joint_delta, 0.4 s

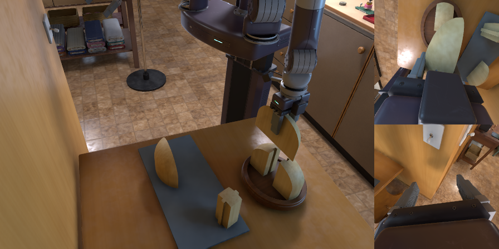R joints 49 8 21 131 114 46 0, 416 -371 408, 83 4 -55, 26 -91 32, 94. L joints 56 38 2 126 -8 15 30, 237 462 243, -4 1 -100, 98 -21 -4, 50. Torso joints 830. Base. Camera 878 796 816, -47 -59 -65, -78 62 1

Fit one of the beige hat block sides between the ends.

R499500500500502499499500 L634518514482468482447486 B500500500
